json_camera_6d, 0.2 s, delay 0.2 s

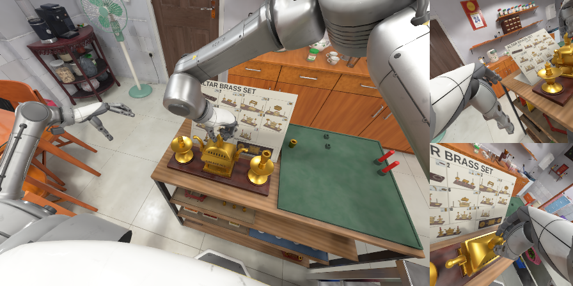R 20 -21 584, 0 63 78, 93 -29 23, 20, tips 15 30 134, 26 67 136, 7 65 135, -11 43 66. L -372 -67 667, 44 47 77, -55 81 -18, 104, tips 9 10 133, 25 -112 135, 6 -113 135, -11 -113 131. Base. Camera 653, 0 -63 -78
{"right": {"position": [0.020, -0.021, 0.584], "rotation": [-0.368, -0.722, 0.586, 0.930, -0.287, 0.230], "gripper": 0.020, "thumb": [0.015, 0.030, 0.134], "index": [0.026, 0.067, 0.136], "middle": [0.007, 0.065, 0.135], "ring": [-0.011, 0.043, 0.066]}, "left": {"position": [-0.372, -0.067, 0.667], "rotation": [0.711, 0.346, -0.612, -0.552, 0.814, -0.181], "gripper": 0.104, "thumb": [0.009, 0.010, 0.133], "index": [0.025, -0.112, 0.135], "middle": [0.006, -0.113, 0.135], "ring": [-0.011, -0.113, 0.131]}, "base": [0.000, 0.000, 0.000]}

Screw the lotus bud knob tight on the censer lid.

{"right": {"position": [0.018, -0.020, 0.586], "rotation": [0.467, -0.687, 0.557, 0.884, 0.364, -0.292], "gripper": 0.005, "thumb": [0.016, 0.045, 0.130], "index": [0.025, 0.060, 0.134], "middle": [0.006, 0.060, 0.133], "ring": [-0.011, 0.045, 0.061]}, "left": {"position": [-0.372, -0.068, 0.668], "rotation": [0.711, 0.346, -0.612, -0.552, 0.814, -0.181], "gripper": 0.104, "thumb": [0.009, 0.010, 0.133], "index": [0.025, -0.112, 0.135], "middle": [0.006, -0.113, 0.135], "ring": [-0.011, -0.113, 0.131]}, "base": [0.000, 0.000, 0.000]}
